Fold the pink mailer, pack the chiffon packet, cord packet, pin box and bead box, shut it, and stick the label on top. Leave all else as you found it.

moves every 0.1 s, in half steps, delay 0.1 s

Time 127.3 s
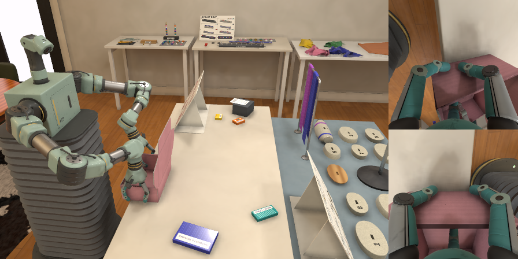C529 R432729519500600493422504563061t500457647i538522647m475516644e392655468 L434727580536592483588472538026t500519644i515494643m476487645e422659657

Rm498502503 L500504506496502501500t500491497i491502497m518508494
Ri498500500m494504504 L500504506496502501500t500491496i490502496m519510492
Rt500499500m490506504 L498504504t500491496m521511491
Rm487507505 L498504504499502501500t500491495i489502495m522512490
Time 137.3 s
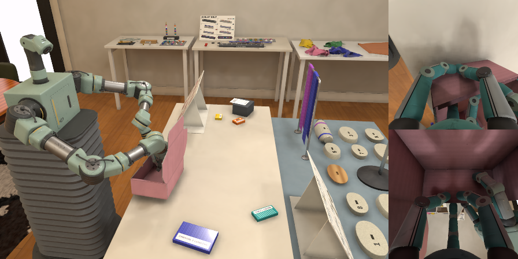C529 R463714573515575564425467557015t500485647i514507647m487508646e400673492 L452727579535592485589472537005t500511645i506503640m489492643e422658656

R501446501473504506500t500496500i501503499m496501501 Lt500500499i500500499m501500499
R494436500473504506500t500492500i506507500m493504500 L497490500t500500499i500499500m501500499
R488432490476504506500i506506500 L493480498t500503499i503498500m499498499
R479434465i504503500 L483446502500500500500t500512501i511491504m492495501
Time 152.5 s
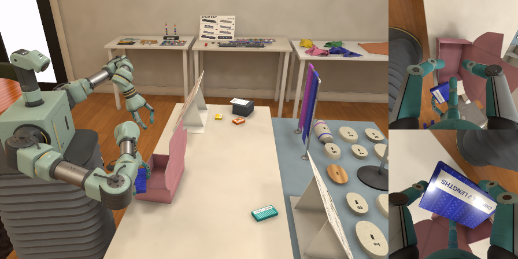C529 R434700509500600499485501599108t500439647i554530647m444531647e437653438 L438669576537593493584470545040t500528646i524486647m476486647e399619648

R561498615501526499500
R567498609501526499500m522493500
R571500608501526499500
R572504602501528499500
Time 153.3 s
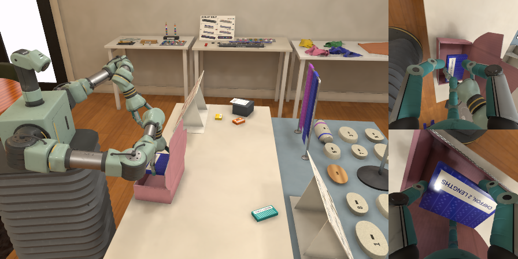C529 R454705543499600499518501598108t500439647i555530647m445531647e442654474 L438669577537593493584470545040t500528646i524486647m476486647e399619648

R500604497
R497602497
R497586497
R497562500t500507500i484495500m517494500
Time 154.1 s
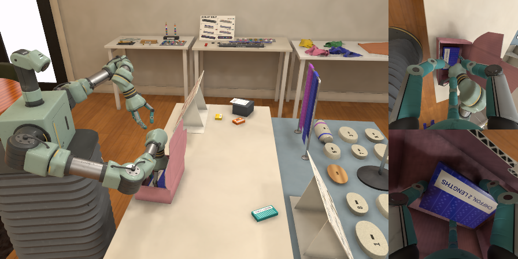C529 R455729543500600499520501598112t500438647i556530647m443532646e437671475 L438669577537593493584470545040t500528646i524486647m476486647e399619648

Rt500496500i503502500m497502500
Rt500492500i506504500m494504500
Rt500493499i504504500m496503500
hold
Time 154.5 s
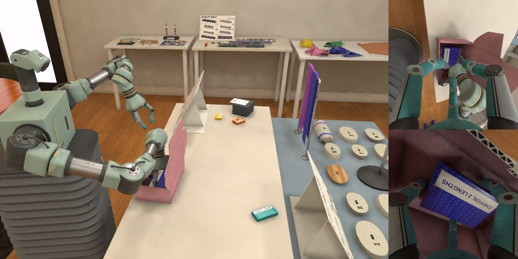C529 R455728543500600500520500598124t500431647i561534647m438535647e437671475 L438669577537593493584470545040t500528646i524486647m476486647e399619648

Rm500501500
Rt500499500i501501500
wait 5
R497498497
R497498494
hold
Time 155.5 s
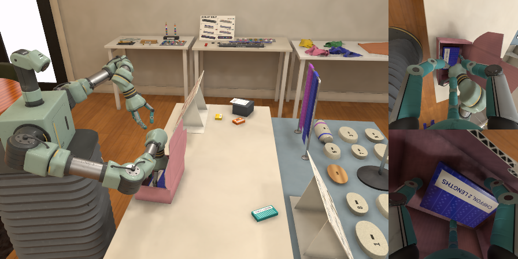C529 R455728543500600500520500598128t500428647i563536647m437536647e437671475 L438669577537593493584470545040t500528646i524486647m476486647e399619648

R499498496
hold
hold
R499476499
R499450499
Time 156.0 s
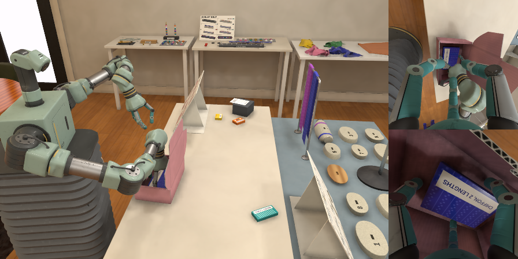C529 R455729543500600500520500598128t500428647i563536647m437536647e437671475 L438669577537593493584470545040t500528646i524486647m476486647e399619648

R499410499
R497388497t500505500i497498500m504498500
R496384496499494499500t500512500i490494500m510494500
R495398491497486497500t500511500m510494500
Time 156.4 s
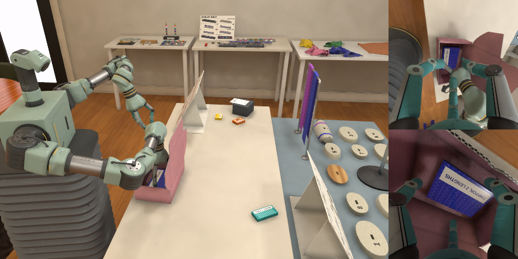C529 R455717543500600500520500598126t500429647i562536647m438536647e440663474 L438669577537593493584470545040t500528646i524486647m476486647e399619648

R490430471495474494500t500508500i490495500m510494500
R484456447492466491500t500504500i490495500m510494500
R476476417489460488500t500504500i492495500m504498500
R469482395489458488500t500505500i496498500m504498500
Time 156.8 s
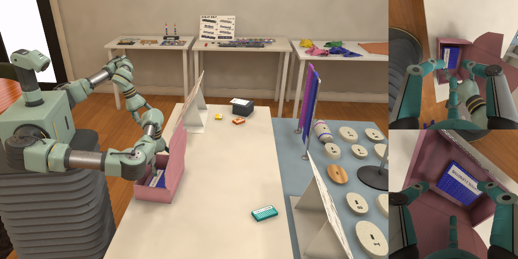C529 R454703539503600497508502600099t500441647i549529647m451528647e443652471 L438669577537593493584470545040t500528646i524486647m476486647e399619648

R466484380489458488500t500501500i500499500m501499500
R465488372491460490500t500501500i494496499m508496499
R465488370492460491500i499499500m502499500
R465492370492462491500t500504500
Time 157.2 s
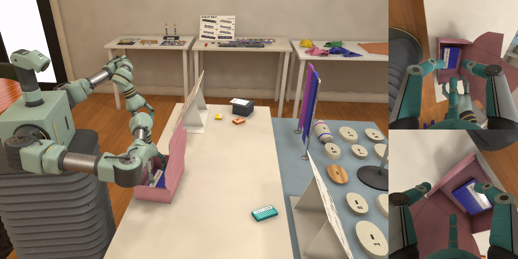C529 R449701520512599493484509598090t500444647i545526647m455526646e442647454 L438669576537593493584470545040t500528646i524486647m476486647e399619648

R465492370491460490500t500503500i498499500m502499500
R465494372489460488500t500507500i491495499m509495499
R470496381489458488500t500502500i501501500m499501500
R482498392489458488500
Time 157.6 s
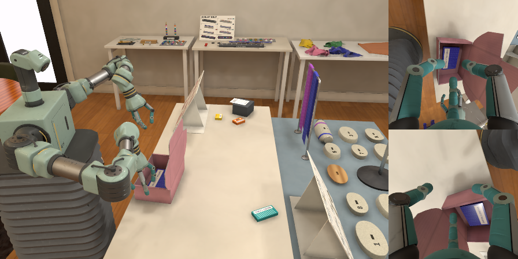C529 R444700498520598492462515591081t500449647i541523646m460523646e436643433 L438669576537593493584470545040t500528646i524486647m476486647e399619648

R509502397488458487500
R536506397488460487500
R565510400487460485500m499500500
R584514408488462487500
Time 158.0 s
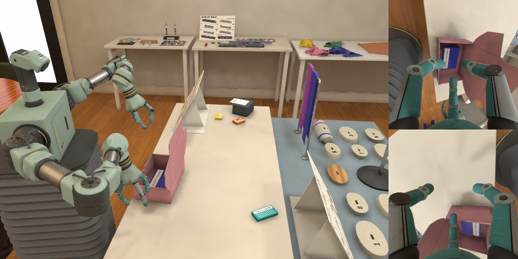C529 R445700480530595492442524578085t500449647i544525647m456526647e425639414 L438669576537593493584470545040t500528646i524486647m476486647e399619648

R597514425488460484500
R602514442487460482500
R605516458485458481500
R608516467485460481500
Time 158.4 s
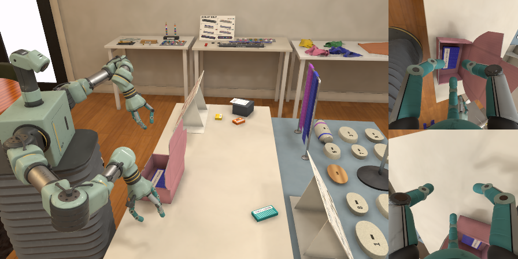C529 R461703466539592494428535560086t500449647i544526647m456525647e416640403 L438669576537593493584470545040t500528646i524486647m476486647e399619648

R610518470485460481500
R612516471484460479500e507514507
R613518473484460479500e512516513
R616518473485460478500e515516516
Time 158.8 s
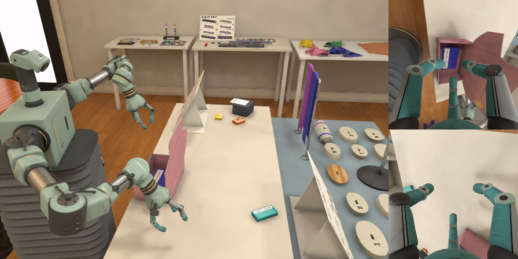C529 R480706460550587497421547539086t500449647i544526647m456525647e415642403 L438669576537593493584470545040t500528646i524486647m476486647e399619648

R619520473487460480500e518522519
R622522473487460480500e524522527
R624522473485460481500
R624522473485460481500
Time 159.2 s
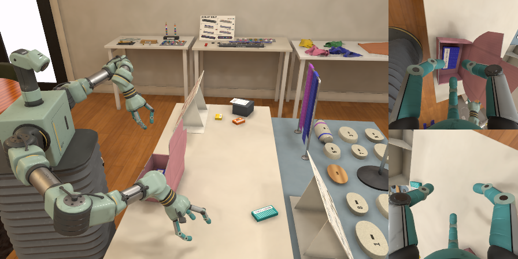C529 R501710456560580503420559515086t500449647i544526647m456525647e417645405 L438669576537593493584470545040t500528646i524486647m476486647e399619648

R624522473487462480500
R617522477488464481500
R583512484492476485500
R543504493
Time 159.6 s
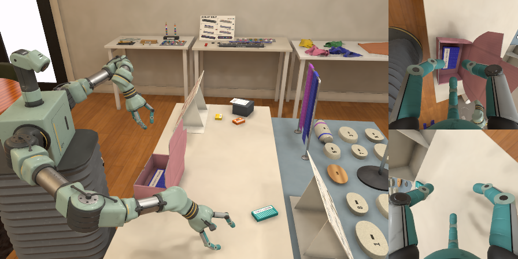C529 R522714451566574511426567492086t500449647i544526647m456525647e423650413 L438669576537593493584470545040t500528646i524486647m476486647e399619648

hold
R498496504
hold
hold
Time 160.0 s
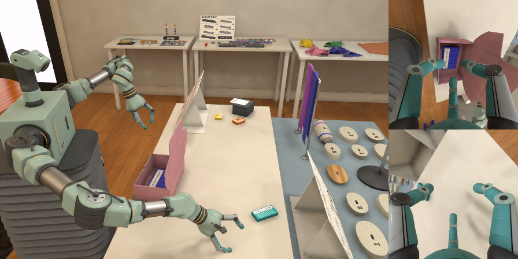C529 R528715450568572513429569487086t500449647i544526647m456525647e425651416 L438669576537593493584470545040t500528646i524486647m476486647e399619648

hold
R497498506
hold
hold
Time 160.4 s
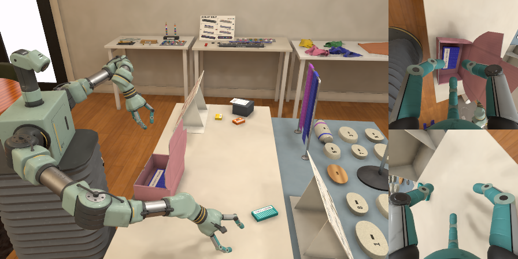C529 R528715450568572513429569487086t500449647i544526647m456525647e425651416 L438669576537593493584470545040t500528646i524486647m476486647e399619648

R496496504
hold
hold
hold
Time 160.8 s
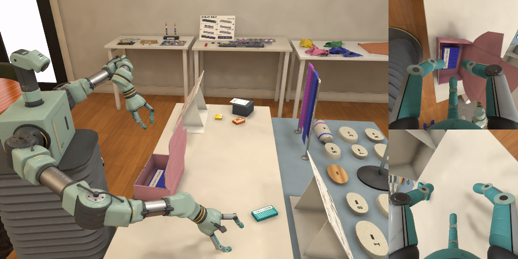C529 R528715451568572513429569487086t500449647i544526647m456525647e426651416 L438669576537593493584470545040t500528646i524486647m476486647e399619648

R497496500 B503499504
B512496517
B524492536
B536488553
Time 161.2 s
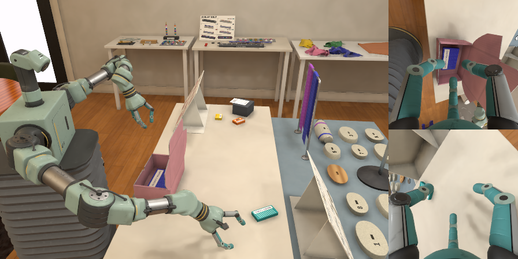C529 R532714455568571515430570485086t500449647i544526647m456525647e429651417 L438668578537593494583470548040t500528646i524486647m476486647e399619648

B542487560
B541487557
B532490545
B518494527
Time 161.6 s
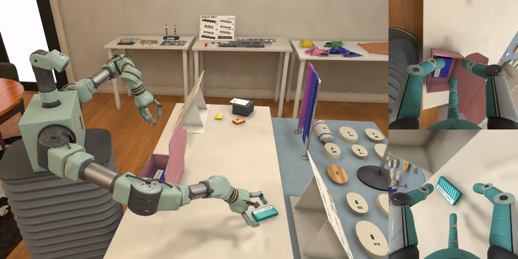C529 R558717483564572525432569474086t500449647i544526647m456525647e459652430 L448669590536593500575471560040t500528646i524486647m476486647e394620653

hold
hold
hold
hold
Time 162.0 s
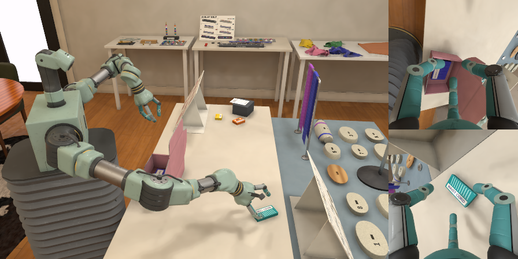C529 R560714489564572527434570472086t500449647i544526647m456525647e468651433 L445668593538593501572470562040t500528646i524486647m476486647e392619654

hold
hold
hold
hold
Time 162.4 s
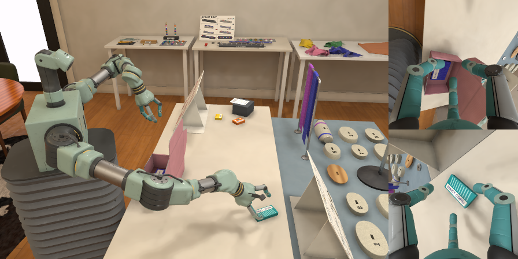C529 R561716489564572527433569472086t500449647i544526647m456525647e468651434 L447669593537593501573470562040t500528646i524486647m476486647e393619654

hold
hold
hold
hold
